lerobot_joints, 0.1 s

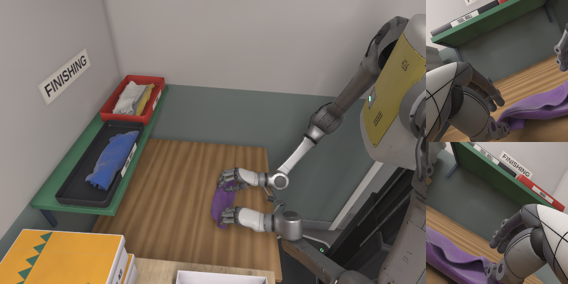R joints 10 16 -65 59 -104 -51 144, 503 -5 41, 72 22 -66, 65 13 75, 26, tips 15 30 135, 24 72 135, 7 72 135, -11 72 132. L joints -7 23 -54 79 -85 -52 132, 438 139 44, 60 -7 -80, -79 -24 -57, 27, tips 15 -29 135, 25 -72 136, 7 -72 135, -11 -72 131. Torso joints 939. Base. Camera 363 647 885, 22 -71 -66, -94 -33 4
{"right_j1.pos": 10.2, "right_j2.pos": 15.8, "right_j3.pos": -65.1, "right_j4.pos": 58.6, "right_j5.pos": -103.8, "right_j6.pos": -50.7, "right_j7.pos": 143.7, "right_grip.pos": 25, "right_thumb_x.pos": 15.1, "right_thumb_y.pos": 29.6, "right_thumb_z.pos": 134.8, "right_index_x.pos": 24.5, "right_index_y.pos": 71.6, "right_index_z.pos": 135.2, "right_middle_x.pos": 6.6, "right_middle_y.pos": 72.2, "right_middle_z.pos": 135.3, "right_ring_x.pos": -11.4, "right_ring_y.pos": 72.4, "right_ring_z.pos": 131.6, "left_j1.pos": -7.4, "left_j2.pos": 23.2, "left_j3.pos": -53.7, "left_j4.pos": 79.3, "left_j5.pos": -85.4, "left_j6.pos": -51.5, "left_j7.pos": 132.0, "left_grip.pos": 26, "left_thumb_x.pos": 15.0, "left_thumb_y.pos": -29.0, "left_thumb_z.pos": 134.7, "left_index_x.pos": 24.6, "left_index_y.pos": -71.7, "left_index_z.pos": 135.6, "left_middle_x.pos": 6.7, "left_middle_y.pos": -71.8, "left_middle_z.pos": 135.5, "left_ring_x.pos": -11.4, "left_ring_y.pos": -72.3, "left_ring_z.pos": 131.4, "t1.pos": 938.9, "forward.pos": 0.0, "left.pos": 0.0, "turn_left.pos": 0.0}

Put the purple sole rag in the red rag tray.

{"right_j1.pos": 10.1, "right_j2.pos": 15.9, "right_j3.pos": -65.1, "right_j4.pos": 59.0, "right_j5.pos": -104.0, "right_j6.pos": -51.1, "right_j7.pos": 143.5, "right_grip.pos": 24, "right_thumb_x.pos": 15.1, "right_thumb_y.pos": 29.9, "right_thumb_z.pos": 133.5, "right_index_x.pos": 24.5, "right_index_y.pos": 71.7, "right_index_z.pos": 135.2, "right_middle_x.pos": 6.6, "right_middle_y.pos": 72.1, "right_middle_z.pos": 135.3, "right_ring_x.pos": -11.4, "right_ring_y.pos": 72.0, "right_ring_z.pos": 131.6, "left_j1.pos": -7.4, "left_j2.pos": 23.2, "left_j3.pos": -53.7, "left_j4.pos": 79.3, "left_j5.pos": -85.5, "left_j6.pos": -51.5, "left_j7.pos": 132.0, "left_grip.pos": 26, "left_thumb_x.pos": 14.7, "left_thumb_y.pos": -28.4, "left_thumb_z.pos": 134.6, "left_index_x.pos": 24.7, "left_index_y.pos": -71.6, "left_index_z.pos": 135.6, "left_middle_x.pos": 6.8, "left_middle_y.pos": -71.8, "left_middle_z.pos": 135.5, "left_ring_x.pos": -11.4, "left_ring_y.pos": -72.3, "left_ring_z.pos": 131.5, "t1.pos": 938.9, "forward.pos": 0.0, "left.pos": 0.0, "turn_left.pos": 0.0}
